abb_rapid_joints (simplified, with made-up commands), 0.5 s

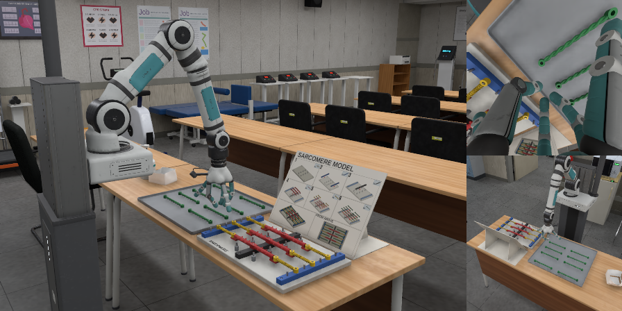R joints -2 38 124 -2 17 -2, 468 11 804, 0 -1 -100, 100 10 0, 20, tips 0 -18 147, 112 -36 130, 10 15 146, -10 14 147, -112 -37 129. Torso joints 712. Base. Camera -332 -1441 1404, 50 83 -24, 86 -51 -1
MoveAbsJ [-1.8,38.4,124.5,-2.1,16.8,-1.7], v10, fine, tool0;
g_MoveTo 19.6;
Set_thumb [0.0,-17.9,146.6];
Set_index [112.1,-36.1,130.0];
Set_middle [10.3,14.6,146.1];
Set_ring [-10.1,14.4,146.7];
Set_little [-112.4,-36.6,129.4];
Set_torso [712.0];
Set_base [0.0,0.0,0.0];

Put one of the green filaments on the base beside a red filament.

MoveAbsJ [-13.5,42.2,127.2,0.0,10.5,8.5], v200, fine, tool0;
g_MoveTo 19.7;
Set_thumb [0.0,-17.6,146.3];
Set_index [112.4,-36.3,129.8];
Set_middle [10.4,14.6,146.1];
Set_ring [-10.0,14.1,146.2];
Set_little [-112.4,-36.5,129.5];
Set_base [-0.1,-0.1,0.0];
